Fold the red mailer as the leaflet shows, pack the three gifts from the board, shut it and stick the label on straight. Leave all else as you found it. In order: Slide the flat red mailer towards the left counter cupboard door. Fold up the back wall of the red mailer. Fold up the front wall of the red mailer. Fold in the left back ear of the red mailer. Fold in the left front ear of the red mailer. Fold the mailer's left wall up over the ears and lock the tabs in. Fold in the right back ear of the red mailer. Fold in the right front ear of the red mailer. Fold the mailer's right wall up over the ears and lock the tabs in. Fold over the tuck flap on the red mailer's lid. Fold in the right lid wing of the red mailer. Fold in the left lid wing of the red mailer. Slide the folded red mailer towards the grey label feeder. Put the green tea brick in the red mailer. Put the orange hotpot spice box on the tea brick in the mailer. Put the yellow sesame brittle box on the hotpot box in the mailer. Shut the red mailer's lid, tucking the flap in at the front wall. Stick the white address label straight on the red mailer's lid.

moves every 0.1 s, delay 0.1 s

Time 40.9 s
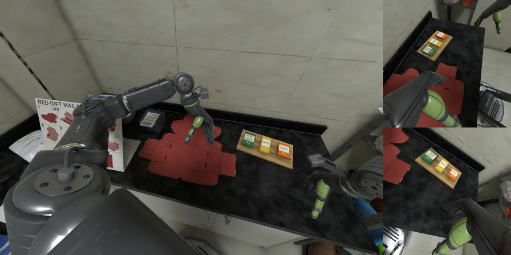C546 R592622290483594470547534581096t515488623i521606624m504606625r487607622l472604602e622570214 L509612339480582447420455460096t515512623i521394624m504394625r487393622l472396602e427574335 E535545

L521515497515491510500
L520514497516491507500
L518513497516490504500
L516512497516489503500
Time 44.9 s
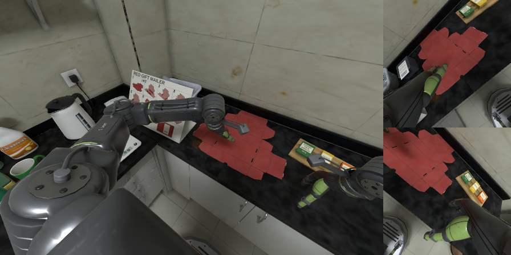C546 R592622290483594470547534581079t570533615i524627613m504628621r486620617l470606601e622570214 L522622338478594474439466428030t557397575i527357597m504347602r482355598l461380589e442578338 E535545

Rt488570460m501520486l491515486 Lt499499500
Rt477539477m501510491r498510491l493511489 Lt499500500
Ri501504495m500507492r499507492 Lt501500500l499497497
Rt492505498r499506493 Lt498499500l499496495
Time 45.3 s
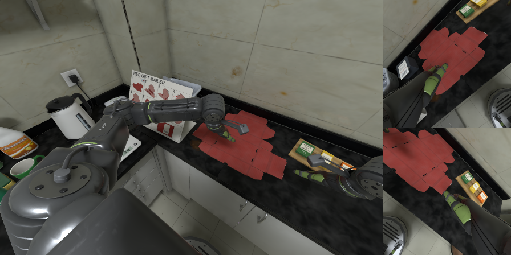C546 R592622290483594470547534581029t559602575i526641599m505650605r483641601l461620589e622570214 L522622338478594474439466428031t558397574i527357597m504347602r482355598l461381590e442578338 E535545

Rl500500499 Lt499499500l499496495 E494502
E473508
Lt501500500 E441516
Rt501500500 Lt499500500 E410525
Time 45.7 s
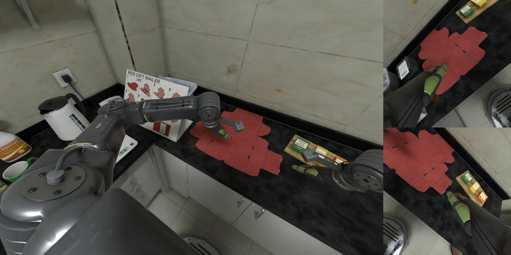C547 R586621299486594469539534586029t556604575i527643597m504653602r482645597l461618591e623570226 L511622340481594472447466423030t557396574i527357597m504347602r482355598l461379588e431578333 E529547

Rl499505494 Lt501500500 E393530
Lt497499500 E396529
E419523
Rt498501500 Lt499500500
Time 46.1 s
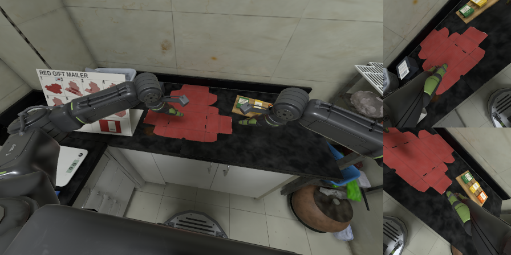C554 R549619331500594466499534594030t557603574i527643597m504653602r482645597l461620589e613567281 L464619337494594466484466407029t555396574i527357597m504347602r482355598l461379588e394575297 E504554

Lt501500500
hold
Rt501500500
hold
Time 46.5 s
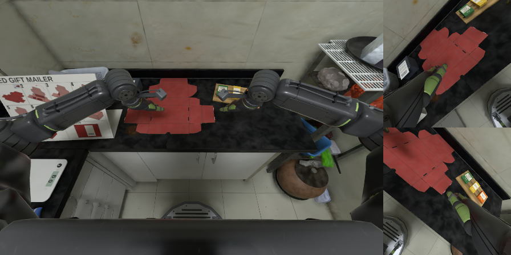C555 R541618335503594466492534594030t557603574i527643597m504653602r482645597l461620589e609567289 L456619334497594466491466406030t556396574i527357597m504347602r482355598l461379588e390575289 E500555

Rt499500500 Lt501500500
Rt497501500
R496502505t496501500 L495501505t499500500
R487508521t499501500 L483508520t497499500
R479513534t501499500 L472514533
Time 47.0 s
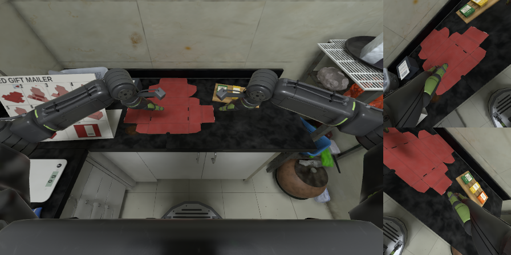C555 R538620339502594466492534594028t554605574i527643597m504653602r482645597l461620589e606568293 L453620339497594466491466406030t556396574i527357597m504347602r482355598l461379588e389575289 E500555

R476515539 L467516538t499499500
R476515538t501500500 L468515537t501500500
R477515537 L469514536
R477515537 L470514536501500499500t501500500
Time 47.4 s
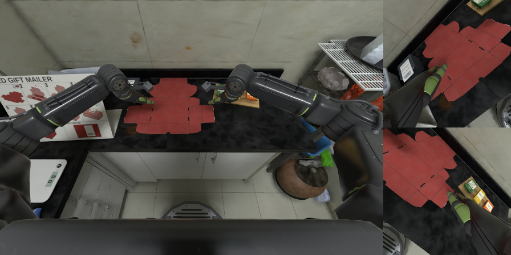C555 R529627355503594465492535593029t556604574i527643597m504653602r482645597l461620589e591572302 L439628355497594465491465407029t555396574i527357597m504347602r482355598l461379588e391576289 E500555

R477514537 L470514536t502501500
R476514538t501500500e455501517 L469515537t499500500
R477515539e450499516 L469515537
R481512533502500500500t499500500 L475512531501499500500t499500500l500501500
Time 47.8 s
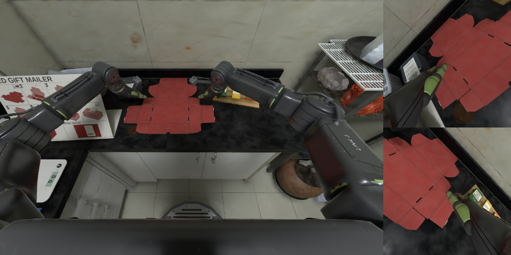C555 R518634372503593464492536593029t557604574i527643597m504653602r482645597l461620588e572573309 L425635371497594465491465407030t555396574i527357597m504347602r482355598l461379588e397576294 E500555

R490506517t497501500 L487505516
Rt496501500 L498499503
Rt499500500 Ll499496495
R502498498
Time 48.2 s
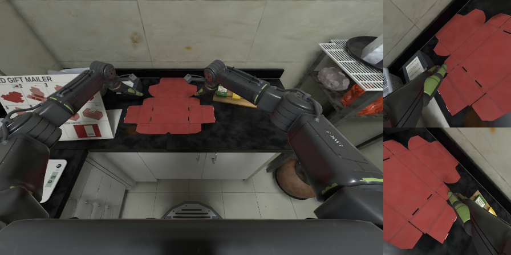C555 R516636376503594466492534594028t553605574i527643597m504653602r482645597l461621588e566573310 L422637375497594466492466406030t555396574i527357597m504347602r482355598l461381590e400576296 E500555

hold
Rt501500500
R500499500 L502499500
R500499500
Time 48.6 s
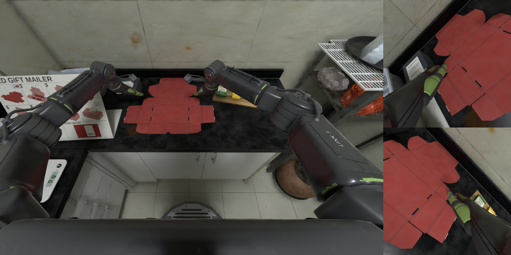C555 R516636376503594466492534594029t556604574i527643597m504653602r482645597l461621588e566573310 L422637375497594466492466406030t555396574i527357597m504347602r482355598l461379588e400576296 E500555

L502497499
hold
hold
R501516497 L500516497
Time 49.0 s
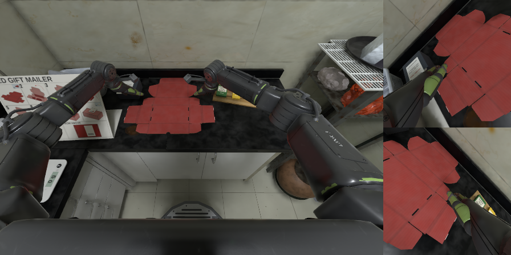C555 R515636377503594466492534594029t555604574i527643597m504653602r482645597l461621588e565573310 L422637375497594466492466406030t555396574i527357597m504347602r482355598l461379588e400576296 E500555

R501532496 L500531496
R501529496 L501528496
R500514498 L501513498
R500507498 L502507497
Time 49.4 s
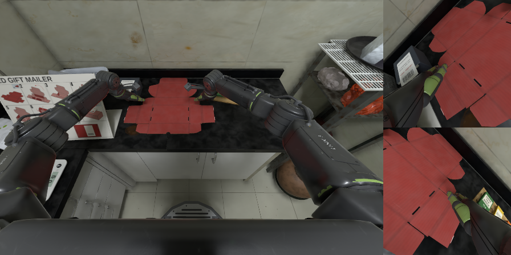C555 R515647376503594466492534594029t555604574i527643597m504653602r482645597l461621588e563578309 L422647374497594466492466406030t555396574i527357597m504347602r482355598l461379588e402581296 E500555

R500506497 L502506497
R501504497 L501503498
hold
hold
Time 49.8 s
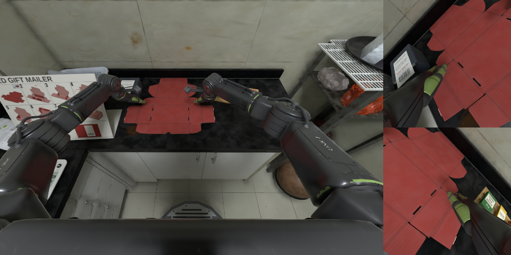C555 R515649375503594466492534594029t555604574i527643597m504653602r482645597l461621588e563579309 L422649374497594466492466406030t555396574i527357597m504347602r482355598l461379588e402582295 E500555

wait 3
R502498498 L501497498
hold
R501498498 L501498498
hold
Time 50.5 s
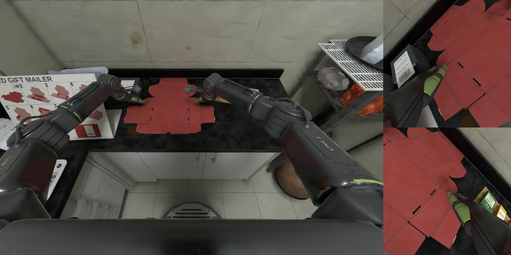C555 R515649375503594466492534594029t555604574i527643597m504653602r482645597l461621588e563579309 L422649374497594466492466406030t555396574i527357597m504347602r482355598l461379588e402582295 E500555

hold
R501501499
R501503499
R501502498
Rm500499502 Ll500501500
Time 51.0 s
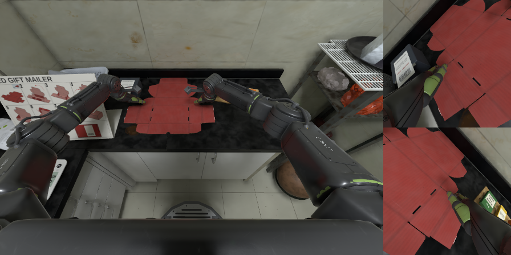C555 R515650375503594466492534594029t555604574i527643597m504653601r482645597l461621588e563580309 L422649374497594466492466406030t555396574i527357597m504347602r482355598l461379588e402582295 E500555

Rm501499502
Rm501499501
R501500498 L502498499l499496495
R498498495 L505497496e499497501
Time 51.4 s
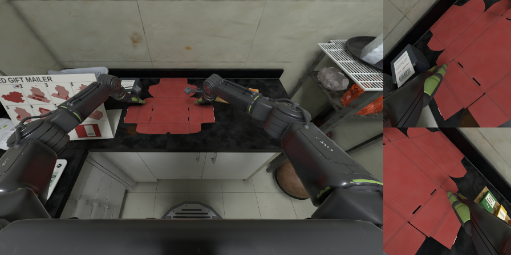C555 R515650375503594467492533594029t555604574i527643597m504653602r482645597l461621588e563580309 L422649374497594466492466406030t555396574i527357597m504347602r482355598l461382591e402582295 E500555

R495497491m500499501 L508497493
R495497488m500499502 L506497490
R497498486m500499502 L504499487
R501498480m500500501 L504499481
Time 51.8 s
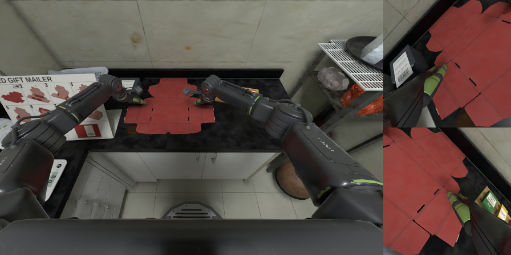C555 R513649372503594466492534594029t555604574i527643597m504653602r482645597l461621588e566580308 L424649371497594466492466406030t555396574i527357597m504347602r482355598l461380588e398581293 E500555

R505499474m500500499 L506499475
R508499470m500499501e525501493 L507498471500500501500
R511499469m500496504e526500493 L509498471
R514499470m500500499 L513499471
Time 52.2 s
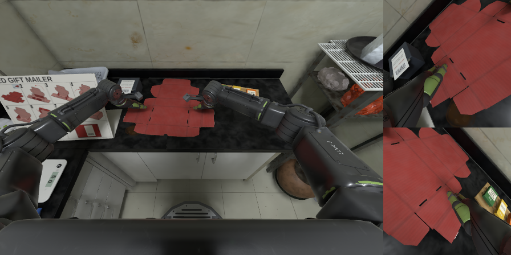C555 R515649361503594467492533594028t555604574i527643597m505652604r482645597l461621588e577581305 L427648361497594467492466406030t555396574i527357597m504347602r482355598l461380588e391582286 E500555

R516500471m500503496 L515500472
R518500470m499503495 L518499472
R520500470m499503495 L520500471
R523499471m499503495 L522499472
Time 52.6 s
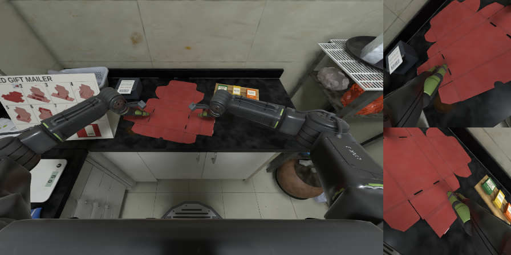C555 R522649349503594467492533594028t555604574i527643597m504651605r482645597l461621588e589582299 L433648349497594466492466406030t555396574i527357597m504347602r482355598l461379588e387583281 E500555

R525499470m500503494 L524499472
R527499470m500503494 L526499472e501502499
R528499471m500502494 L529499472
R531500471499500500500m500501498 L531499472
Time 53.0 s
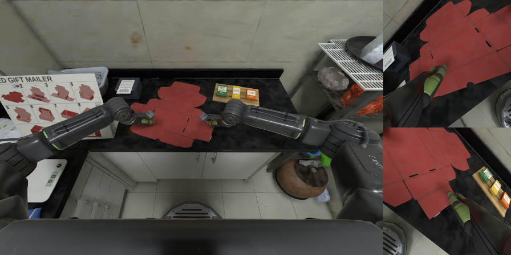C555 R533649337503594467492533594029t555604574i527643597m504653603r482645597l461621588e602581290 L444648337497594466492466406030t555396574i527357597m504347602r482355598l461379588e387584280 E500555

R530500472 L530500472500500501500
R519499477l500500499e519492484 L520499477
R506498484 L507499484
R500498492m500500501l500499500 L499500492
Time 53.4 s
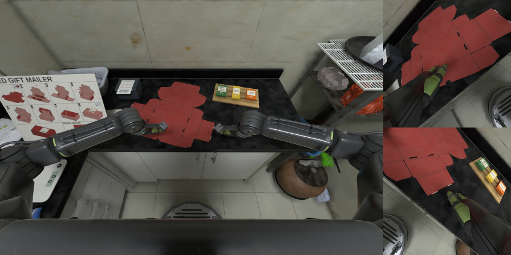C555 R542649326503594467492534594029t555604574i527643597m504654601r482645597l461620589e610578283 L454648327497594467492467406030t555396574i527357597m504347602r482355598l461379588e388587280 E500555

Rl499503496 L498500497
hold
hold
hold
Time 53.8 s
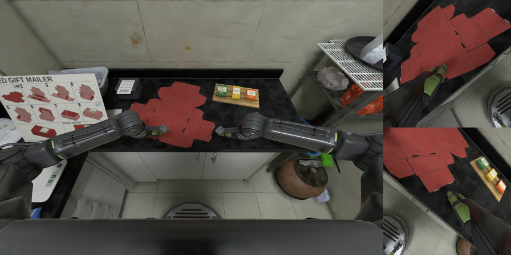C555 R543649325503594466492534594029t555604574i527643597m504654602r482645597l461620589e611578283 L454649325497594466492466406030t555396574i527357597m504347602r482355598l461379588e388587279 E500555

hold
R499500500
L499500500
hold
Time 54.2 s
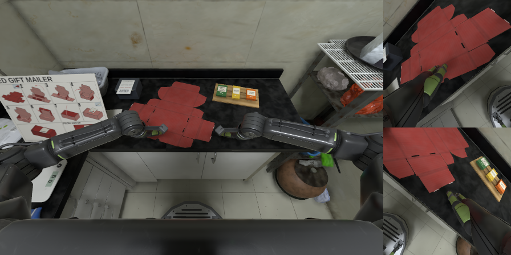C555 R542649325503594466492534594029t555604574i527643597m504654602r482645597l461620589e611579283 L454649325497594466492466406030t555396574i527357597m504347602r482355598l461379588e388587279 E500555

Rm500497503
hold
Rm501498501
R499491499m501501498 L500491500l500501500
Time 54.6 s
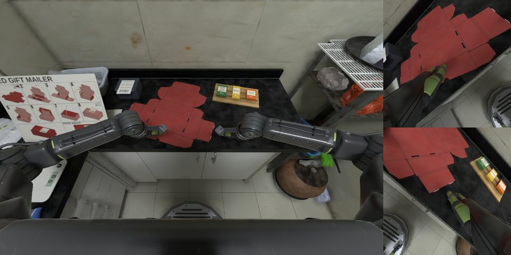C555 R542649325503594467492534594028t555604574i527643597m504652604r482645597l461620589e611579283 L454649326497594466492466406030t555396574i527357597m504347602r482355598l460379588e388587279 E500555

R497477501m501502497 L499477502
R491473508m500502498 L495473509
R482482516 L490482520l499496495
R473493525m499500501 L484492533
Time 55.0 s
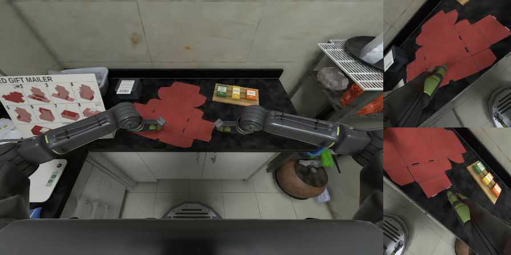C555 R538641329503594466492534594029t555604574i527643597m505654601r482645597l461620588e608577287 L451640331497594467492466406030t555396574i527357597m504347602r482355598l461381590e387584281 E500555

R465497534 L480497543499500499500
R463499536m500499501 L478498548500500499500
R463499534e459501527 L477498548e510493516
R472505525 L478498546
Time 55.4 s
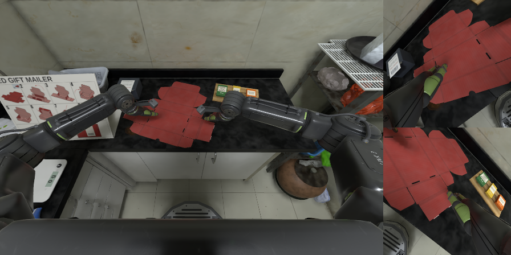C555 R523640343503594465492535593029t555604574i527643597m504653602r482645597l461620588e592578299 L442640350497594465492465407030t555396574i527357597m504347602r482355598l461380589e391581286 E500555

R485515513 L478498547501500500500
R496518504 L479499546
R500509500 L480499544501500500500
L485505534
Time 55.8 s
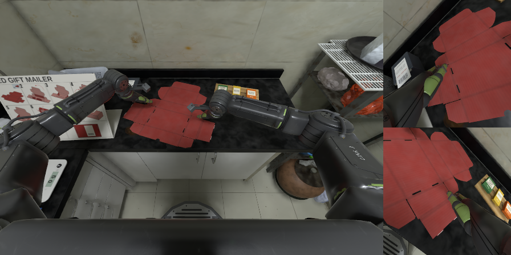C555 R519646347503594466492534594029t555604574i527643597m504653602r482645597l461620588e586581301 L432640371497594465492465407030t555396574i527357597m504347602r482355598l461380588e400579296 E500555

L492516518
R501501499 L497520506
R500504498 L500515500
R499507498 L501509498
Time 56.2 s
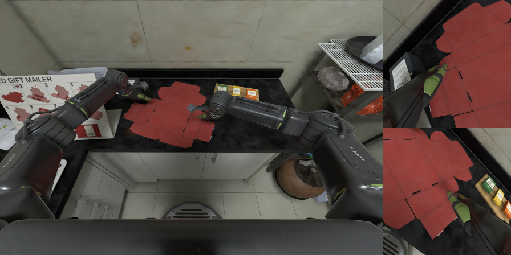C555 R519647347503594466492534594029t555604574i527643597m504653602r482645597l461620588e586582301 L430647376497594466492466406030t555396574i527357597m504347602r482355598l461379588e406581298 E500555

R499508499 L501508497
R500506499 L501506498
hold
hold
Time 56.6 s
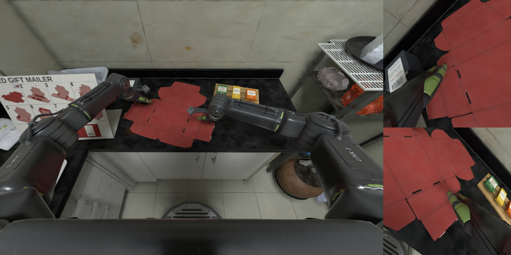C555 R518650347503594467492533594029t555604574i527643597m504654602r482645597l461620588e585583301 L430650376497594466492466406030t555396574i527357597m504347602r482355598l461379588e406582298 E500555

hold
L500501499
L500503499
hold
hold
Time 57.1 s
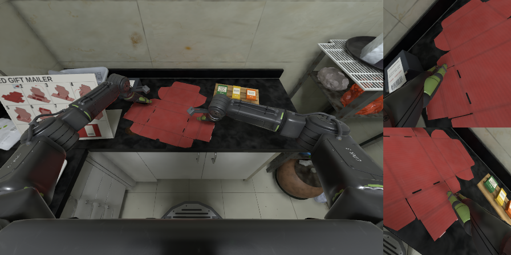C555 R518650347503594467492533594029t555604574i527643597m504654601r482645597l461620588e585583301 L430651376497594467492467406030t555396574i527357597m504346601r482355598l460379588e406583298 E500555

Rm500499501 L500501498
hold
R500500500
R496499501 L503500497m501501501
R491499501m500499502 L504499494
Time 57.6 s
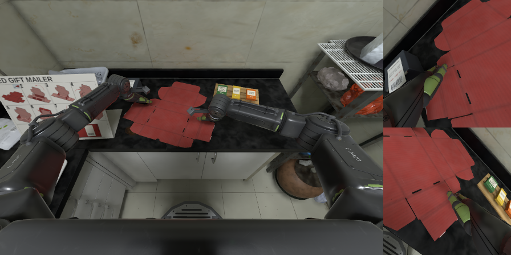C555 R518650348503594467492533594029t555604574i527643597m504654601r482645597l461620588e585583301 L430651376497594467492467406030t555396574i527357597m504346601r482355598l460379588e406583298 E500555

R491499496 L503499491m501502502
R494499491 L500499487
R498499489 L499499481e486499491
R502499489m501497503 L498499476m500502503
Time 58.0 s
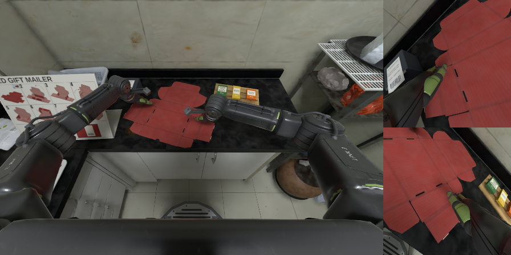C555 R515650346503594467492533594030t555604574i527643597m504655601r482645597l461621588e584584301 L431651372497594467492467406030t555396574i527357597m505346600r482355598l460379588e401583294 E500555

R505499489 L500499474
R507500489m500498502 L503500474m500503504
R509500489m500499501 L506500474l500501500
R512500490 L507500474m501503503
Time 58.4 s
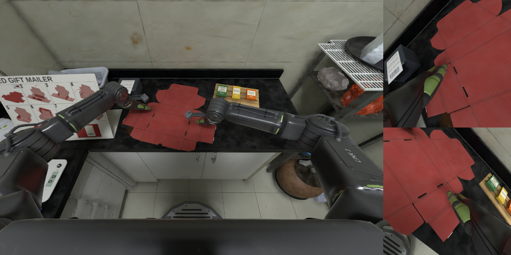C555 R517650342503594467492533594029t555604574i527643597m505653602r482645597l461621588e587584299 L432651361497594467492467406030t555396574i527357597m504346601r482355598l460379588e394584288 E500555

R514499490e513496495 L510500473
R515499489 L512500473m501503503l499496495
R517499489 L514500473m501503504
R518500489m499498501 L516500473
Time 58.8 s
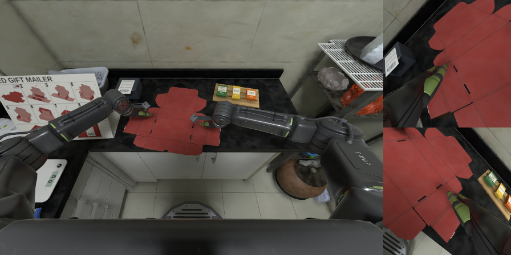C555 R523649338503594467492533594029t555604574i527643597m505654602r482645597l461621588e594583296 L436650350497594467492467406030t555396574i527357597m504346601r482355598l461381590e389585282 E500555

R520500490 L519500473
R521499490 L520500473499500501500m501502503
R523499489m499498503 L522500473m502502502
R524499489m499498502 L525501473
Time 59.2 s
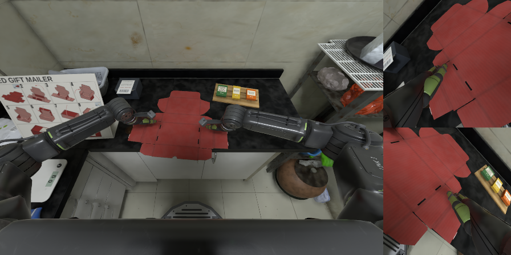C555 R531649333503594467492533594029t555604574i527643597m505652602r482645597l461621588e602581290 L443650339497595468492467406030t555396574i527357597m504346601r482355598l460380589e388586279 E500555

R526499489m499498503 L527501473m502503503e505505502
R526500489 L526500474
R516500488 L517500479m502504504
R505500487m499500500 L507501483
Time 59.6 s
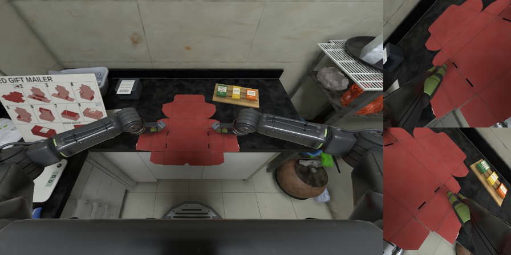C555 R542650329503594467492533594029t555604574i527643597m504652603r482645597l461621588e609579284 L454650328497595468492467406030t555396574i527357597m504346602r482355598l460380588e389589279 E500555

R500500491m499500500 L501501490
Lm501504504
R500499499
Rm501499501 Lm500504505
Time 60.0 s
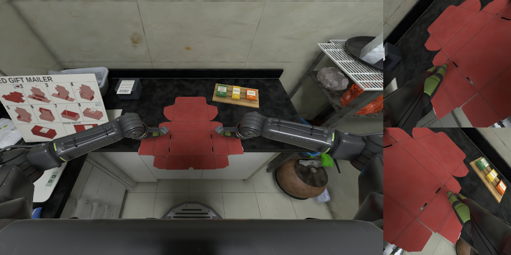C555 R542650326503594467492534594029t555604574i527643597m503654602r482645597l461621588e610579283 L455650325497595467492467406030t555396574i527357597m505347601r482355598l460379588e388589278 E500555

R501497500 L499498500m500505505
R507487506 L496487505m500504505
R513478512500499500500e508484500 L496479508500500500500
R516483512503493501500 L509487499507501500500m499499499
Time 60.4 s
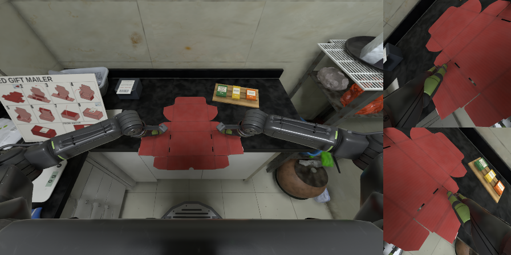C555 R545645329503594466492534594029t555604574i527643597m504653602r482645597l461621588e612576283 L453646327497594467492467406028t555396574i527357597m505350606r482355598l460379588e387587279 E500555

R517494509506487501500m500501500 L524501487514501499500m499497497
R517499508508484502500 L533509481518501498500m499497496
R517500509508483502500 L534510481519502498500
R516501510507483502500m500501499 L533511484519502498500m500499499
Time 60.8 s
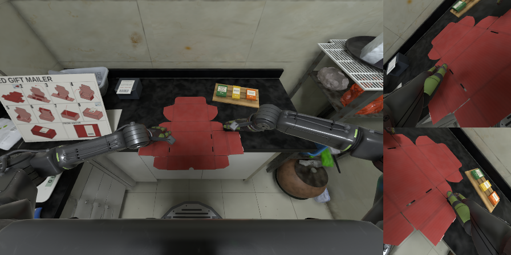C555 R553644334507597477470524592029t555604574i527643597m504654602r482645597l461621588e617572278 L466648322499600491489491401030t555396574i527357597m504347602r482355598l460379588e391594276 E500555

R515502512507483502500m500501498 L532513486519502497500
R514502513508483502500 L533516488519501497500e521528489
R513502514508483501500 L533519489519501498500e524528489
R513503515508484501500m500501498 L533523491520502498500e527529487
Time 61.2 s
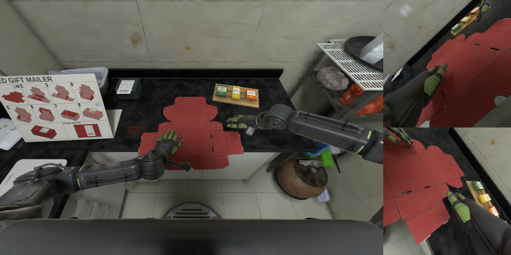C555 R559645340509599490446514583028t555604574i527643597m504652604r482645597l460621588e620571274 L480655317503598518487519403030t555396574i527357597m504346602r482355598l460379588e400607271 E500555

R512504516508484502500m500502497 L533526493520502498500e529528485
R510505517508483502500 L532527495519501498500e532526486
R509505519508483501500m500503497 L531525496518501498500e532522488
R507506520508483501500 L519515497512501498500
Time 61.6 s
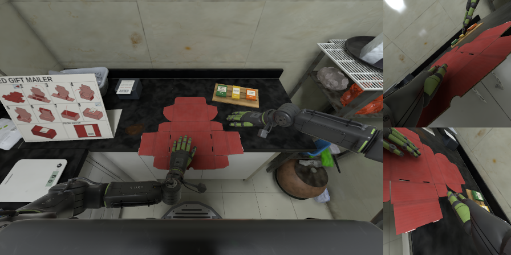C555 R564648349508600503427504568028t555604574i527643597m504652604r482645597l460621588e619571274 L495667316507589545486545412030t555396574i527357597m504347602r482355598l460379588e413618266 E500555

R506506521508483501500m500503496 L506504499
R505506522508483501500
R504506522508483501500m500500499 Ll500501500
R503506523508483501500m500499501
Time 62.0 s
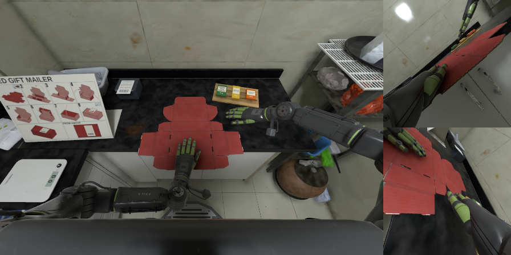C555 R566651359503599515412495548030t555604574i527643597m504654601r482645597l460621588e615576278 L497668315508587548486549414030t555396574i527357597m504347602r482355598l460380588e415619265 E500555

R503505521508484501500
R501503513505490501500 Ll499496495
R499500504502496500500
hold
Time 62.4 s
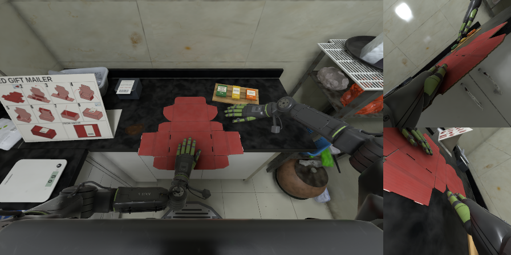C555 R567653365498598522406491533029t555604574i527643597m504653602r482645597l460621588e610581281 L496668315508587548486549414030t555396574i527357597m504347602r482355598l461380589e415619265 E500555

hold
hold
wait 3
L498499499
R499498499
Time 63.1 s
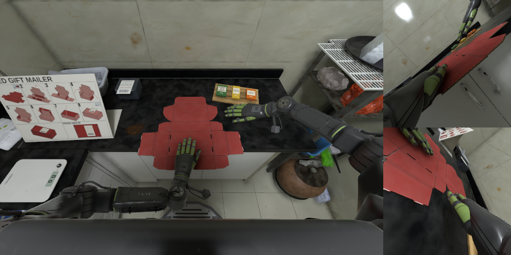C555 R567653365499598522406491533029t555604574i527643597m504653602r482645597l460621588e610581281 L496668315508587548486549414030t555396574i527357597m504347602r482355598l460380588e414619265 E500555

hold
hold
L500509500502500500500
L501517501505500500500
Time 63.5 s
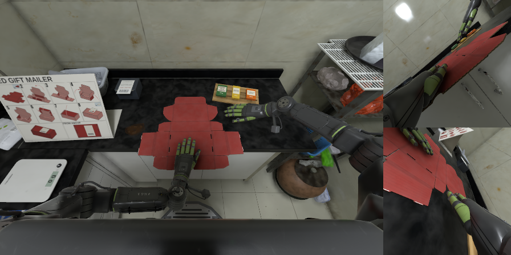C555 R567653365499598522406491533029t555604574i527643597m504653602r482645597l460621588e610581281 L496669316508587549486550414030t555396574i527357597m504347602r482355598l460379588e415619264 E500555

L500516503510500500500t501500500
L499513505514500500500l500499498
L499513506515500501500t500500501
L498512507515501501500t500501501i500502502
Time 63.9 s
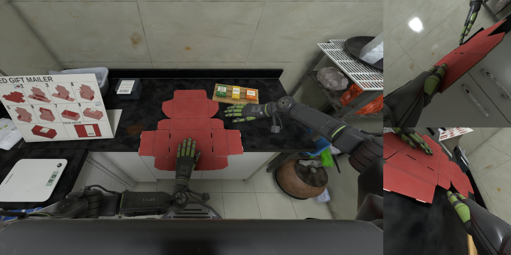C555 R567653365499597522406491533029t555604574i527643597m504653602r482645597l460621588e610581282 L497672319508575566487566426030t555395573i527355595m504345600r482354596l460377585e420622263 E500555

L498511508515501501500l501500499
R497500501501499501500 L498510508514500501500t500501502i500502503m501502502r501502502l501500498e518504503
R486504505505496504500e493508503 L498508505508500501500r501502503l501500498
R474510510508493507500e484517506 Li500503504m501503503l501500498
